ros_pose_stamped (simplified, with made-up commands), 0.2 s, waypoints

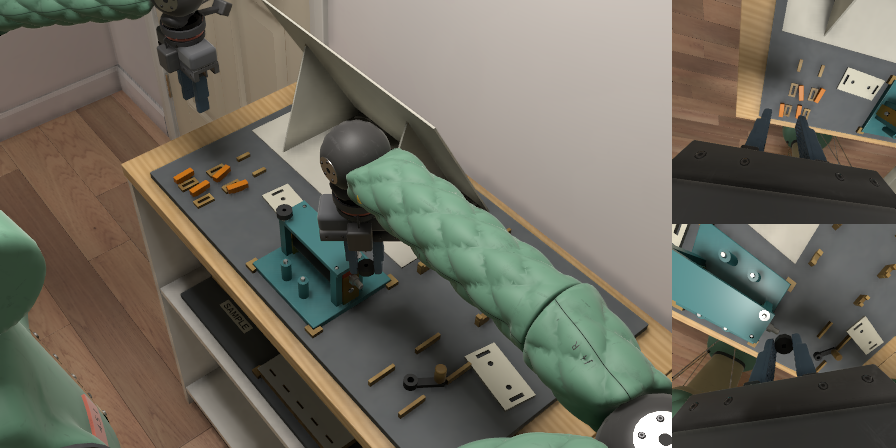R 576 -14 136, 7 -4 -100, 76 -64 8, 23. L 541 420 170, 0 -1 -100, 5 -100 1, 34. Camera 109 -620 1033, 39 56 -73, 82 -57 -1
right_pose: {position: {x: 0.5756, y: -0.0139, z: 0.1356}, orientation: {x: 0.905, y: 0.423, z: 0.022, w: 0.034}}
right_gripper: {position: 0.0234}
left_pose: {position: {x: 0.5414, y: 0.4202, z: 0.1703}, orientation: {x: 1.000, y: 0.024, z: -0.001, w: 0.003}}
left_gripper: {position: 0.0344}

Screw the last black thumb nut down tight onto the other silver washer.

right_pose: {position: {x: 0.5830, y: 0.0157, z: 0.1641}, orientation: {x: 0.881, y: 0.470, z: 0.028, w: 0.050}}
right_gripper: {position: 0.0000}
left_pose: {position: {x: 0.5414, y: 0.4199, z: 0.1705}, orientation: {x: 1.000, y: 0.024, z: -0.001, w: 0.003}}
